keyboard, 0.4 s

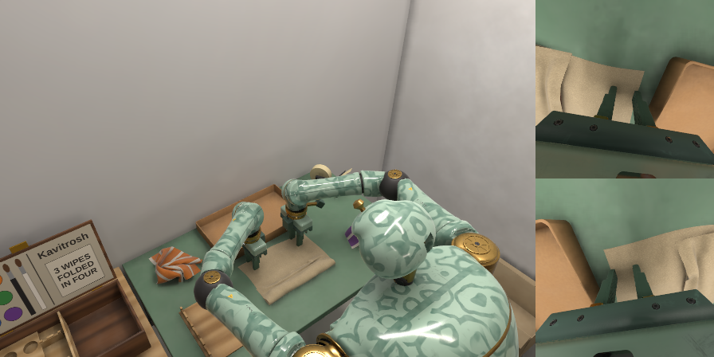R 55 1073 979, -1 100 0, 58 0 -82, 28. L -88 1073 885, 1 100 0, -58 0 82, 29. Base. Camera 1087, -2 64 77, 100 4 0

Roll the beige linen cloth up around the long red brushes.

R> f1 x4 L> x6
